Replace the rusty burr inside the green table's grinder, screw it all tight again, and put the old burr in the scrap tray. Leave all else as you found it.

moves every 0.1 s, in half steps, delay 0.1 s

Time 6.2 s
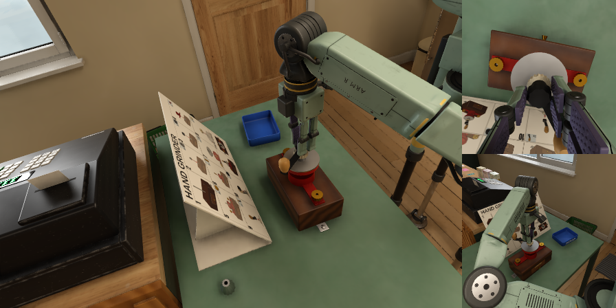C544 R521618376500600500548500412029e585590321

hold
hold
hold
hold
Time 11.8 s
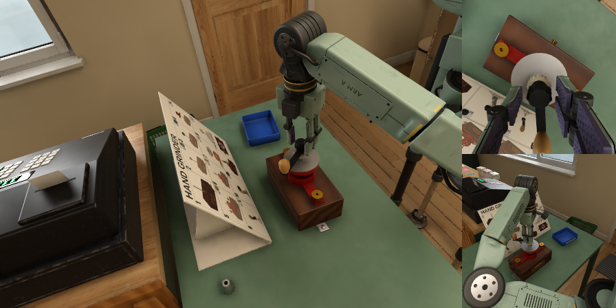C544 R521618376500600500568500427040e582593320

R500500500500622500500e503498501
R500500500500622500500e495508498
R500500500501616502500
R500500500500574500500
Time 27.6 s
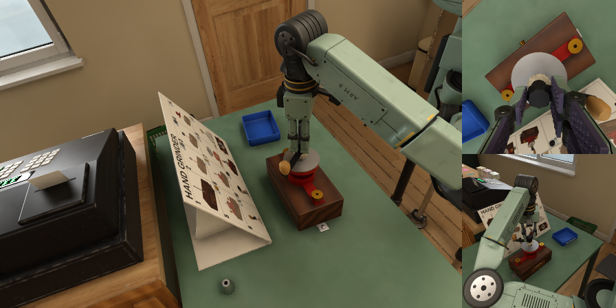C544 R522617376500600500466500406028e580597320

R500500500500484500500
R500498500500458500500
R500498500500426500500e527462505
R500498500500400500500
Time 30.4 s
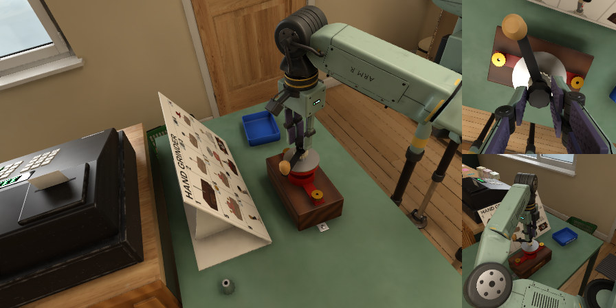C544 R522615376500600500444500583028e589583323

R521472557500534500500
R531498581500554500500
R533524591500568500500
R532550587499578498500e439540508
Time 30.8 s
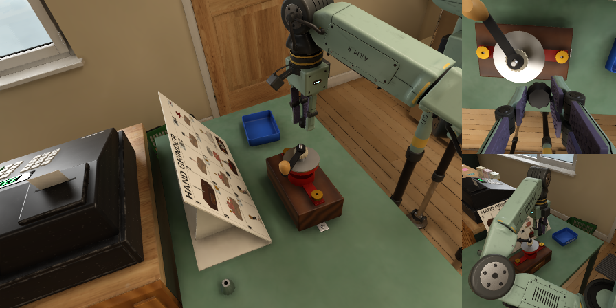C544 R527612389500600500470500596028e585581326

R531568581499586498500
R526580572502590499500
R525586564502594499500
R521594557502594499500
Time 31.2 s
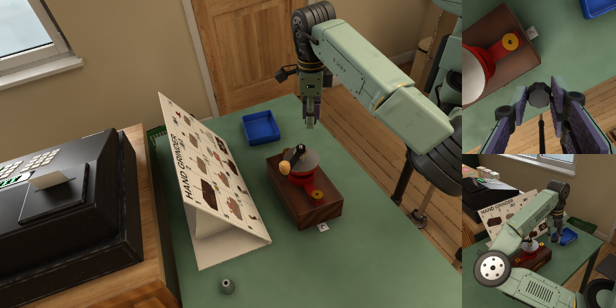C544 R533626405500600499532501595028e572590328

R518598549502590499500e458552510
R516600541500582500500e470544506
R514602533501576502500
R510596524503562501500
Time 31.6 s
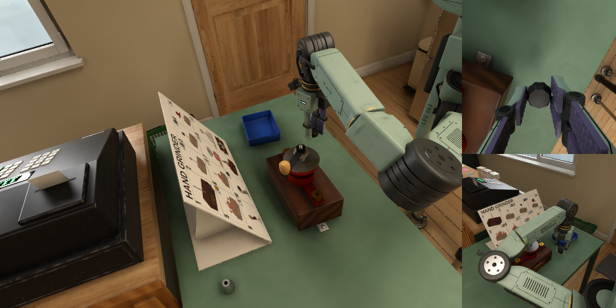C544 R537647415500600499582500557028e562602330

R505584515502546499500
R504558507500528500500
R501532502500512500500
R500514500500504500500
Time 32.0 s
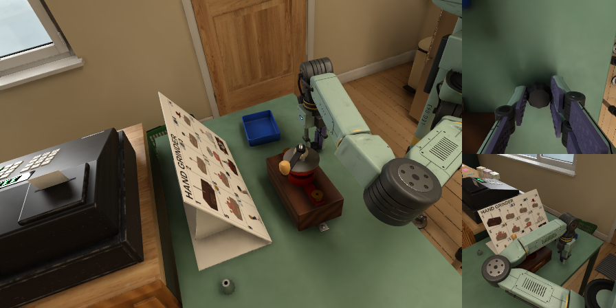C544 R538662418500600500595500531028e557614331

hold
hold
hold
R500500500500500500514
hold
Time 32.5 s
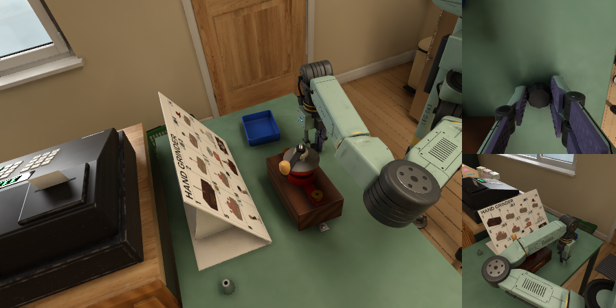C544 R538663418500600500595500530028e557615331

hold
hold
hold
hold
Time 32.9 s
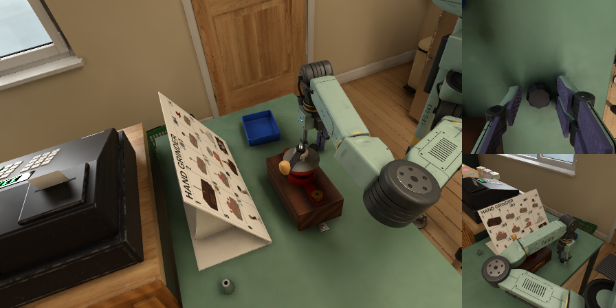C544 R538663418500600500595500530042e557615331

R499490498
R499472498
R498448492500506500500e514458497
R494422483500516500500e526438494
R489404472500526500500
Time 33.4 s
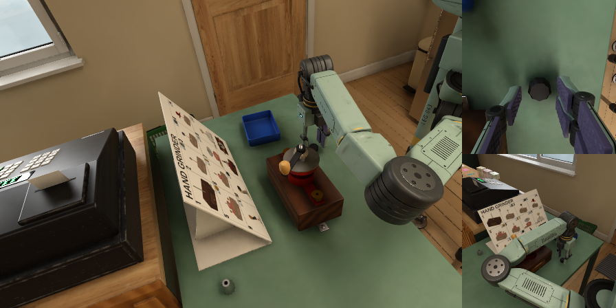C544 R537658417500600500596500528042e558611331

R486400462500536500500e534452488
R482402453500542500500e538454486
R479404448500544500500e532464489
R476406443500548500500e537462489
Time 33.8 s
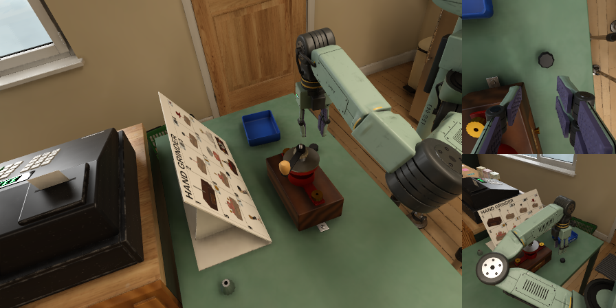C544 R535638410500600500600500505042e566600328

R475414436498548501500e535468490
R474420428498548501500e538466490
R470430421497546499500e533476490
R467450414497542499500e538478486
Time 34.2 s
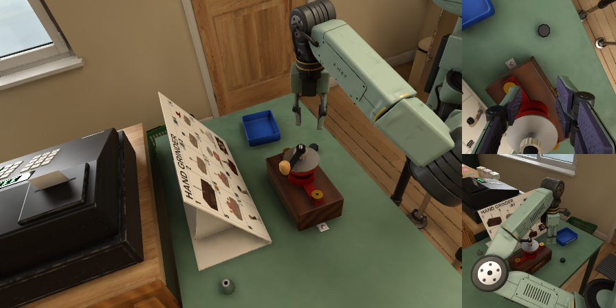C544 R530619397500600501596501471042e573593326

R468480416500536500500e533496481
R470510426498528501500e536500478
R479540448498522501500e527512478
R489548472498514501500e515518481
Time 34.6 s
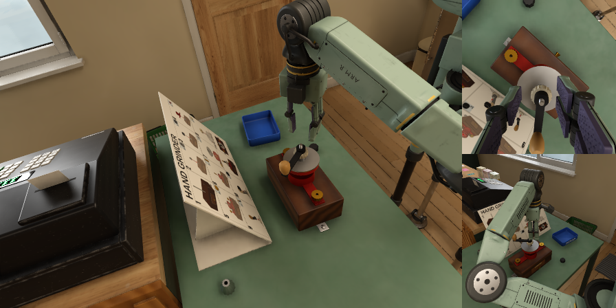C544 R523613380500600501585500447042e580592322

R495540489
R498526496
hold
hold
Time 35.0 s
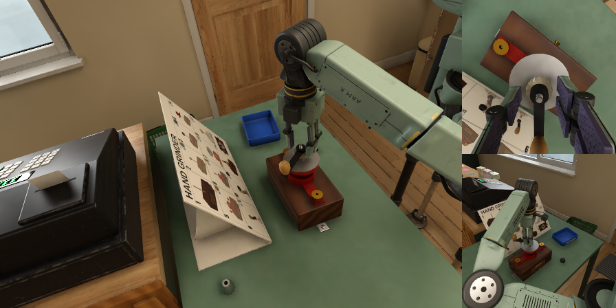C544 R521621376500600500581500442042e582595319

hold
R500500500500500500460
R500500500500500500460
R500500500500500500460
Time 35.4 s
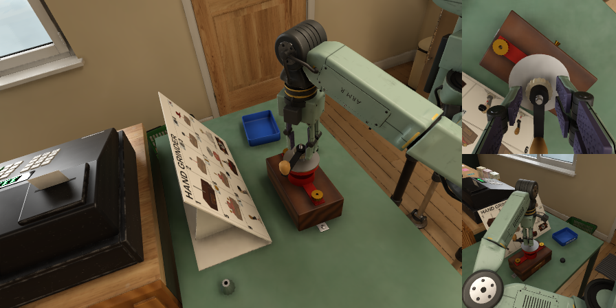C544 R521622376500600500581500442038e582595319

hold
hold
hold
hold
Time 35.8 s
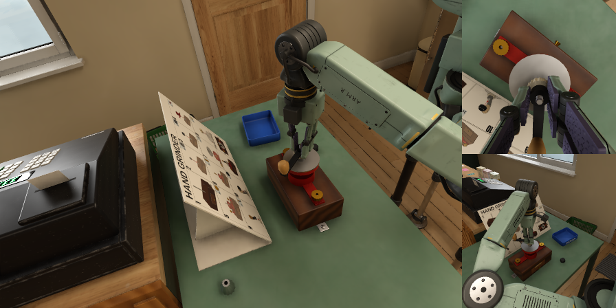C544 R521622377500600500581500442020e582595319

hold
hold
hold
R500490500
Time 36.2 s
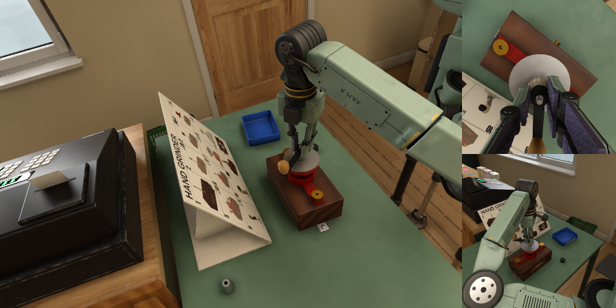C544 R521622377500600500581500442020e582595319

R500470500
R501446497
R500426496
R497434481
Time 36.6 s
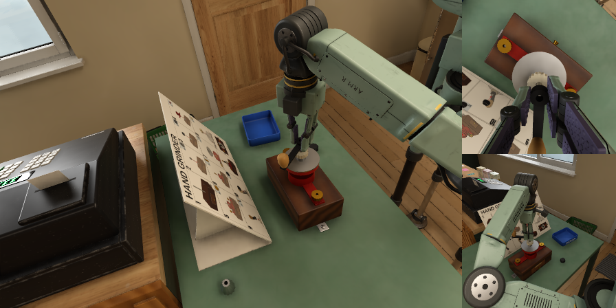C544 R522614376500600500581500442019e582592321

R491462460e515482504
R488504435e526504485
R486540418e539512474
R485564411e547518468
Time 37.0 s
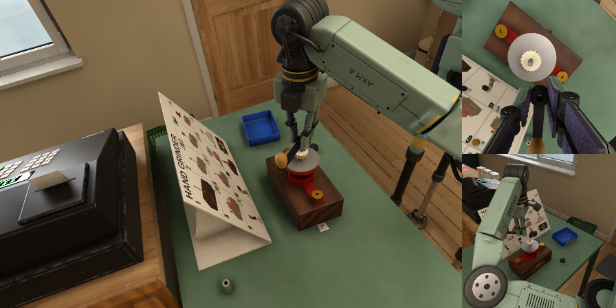C544 R520609366500600501581500442019e584589321

R485574414498502501500e540530467
R484580417e531542467
R485586420e534528474
R487590424e536526478
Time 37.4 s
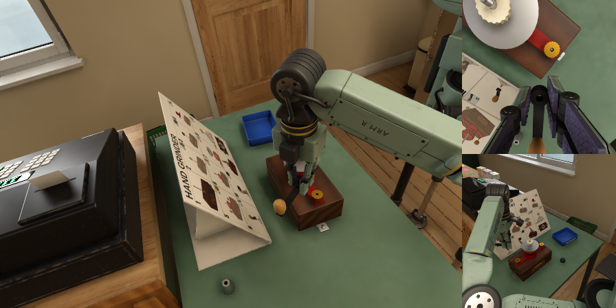C544 R516625349500600500581500441019e592595315

R488592430e527538478
R490596438e518548478
R491602444500502500500e514556478
R493598459
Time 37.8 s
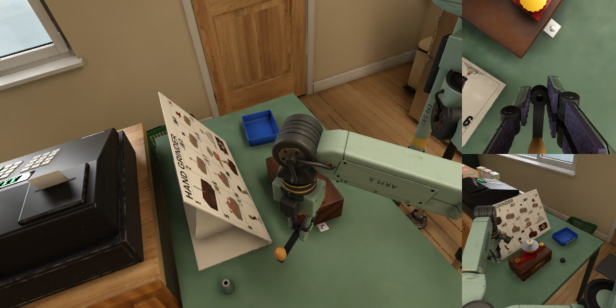C544 R514645334500600500581500441019e598603310

R494590474
R498572487
R498544496
R500524500
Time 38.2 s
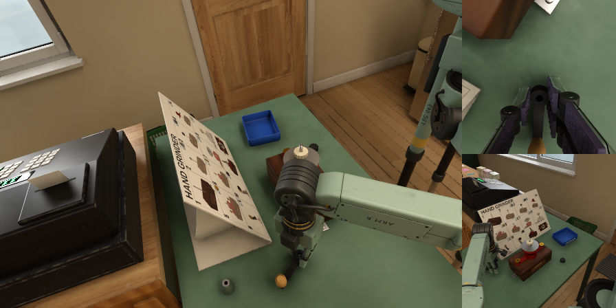C544 R513662329500600500580500440019e599613307

hold
hold
hold
R500500500500500500531
R500498500
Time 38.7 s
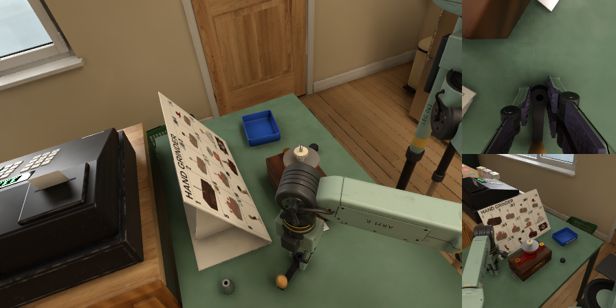C544 R513664329500600500580500440019e600614306

hold
R500494500
R500480500500498500500
R500462504500496500500
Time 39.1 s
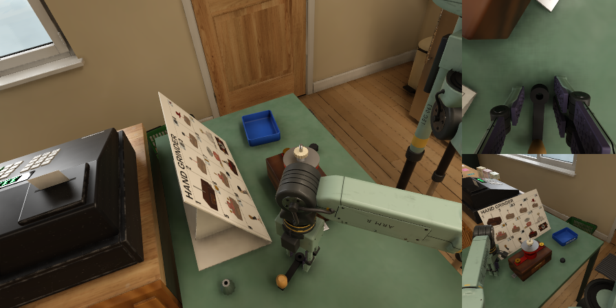C544 R513663329500600500580500440040e600614306

R503432516500486500500
R506410530500476500500
R509398545500468500500
R509400554502462499500
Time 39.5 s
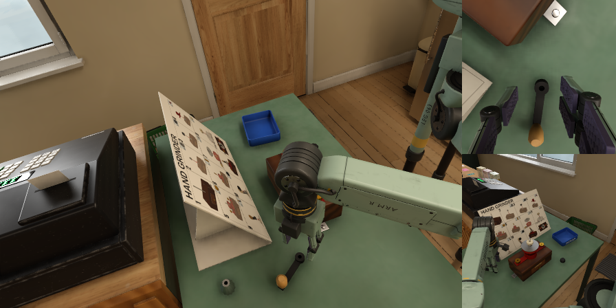C544 R514650332500600500586500448051e599607308

R509402560502458499500
R511408564500454500500
R513410572500452500500
R514416578502452499500
